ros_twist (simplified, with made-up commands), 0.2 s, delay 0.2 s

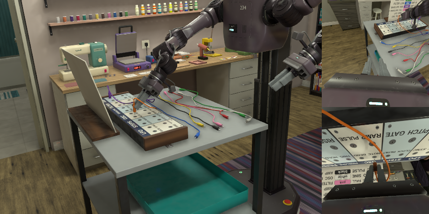R 709 60 91, 72 0 -70, 1 100 1, 10. L 380 454 197, 68 -36 -63, -45 -89 3, 20. Base. Camera 1155 1142 491, -43 -84 -33, -88 47 -6

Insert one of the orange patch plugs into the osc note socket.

right_twist: {linear: {x: 0.002, y: 0.001, z: -0.015}, angular: {x: 0.00, y: 0.00, z: 0.00}}
right_gripper: {position: 0.000}
left_twist: {linear: {x: 0.000, y: 0.000, z: 0.000}, angular: {x: 0.00, y: 0.00, z: 0.00}}
left_gripper: {position: 0.020}
cmd_vel: {linear: {x: 0.000, y: 0.000}, angular: {z: 0.00}}
